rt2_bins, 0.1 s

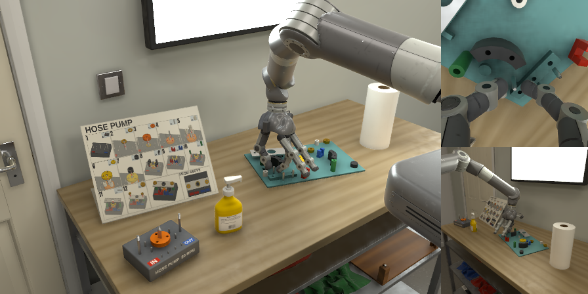R 661 67 872, -14 9 -99, -89 -45 9, 16, tips 0 -21 176, 30 123 158, 0 19 178, -30 124 157. Base. Camera -308 716 1535, 80 -38 -46, -44 -90 -1

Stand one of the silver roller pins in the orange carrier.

0 128 128 128 128 128 128 230 128 129 128 128 128 128 128 126 128 128 128 128 128 128 128
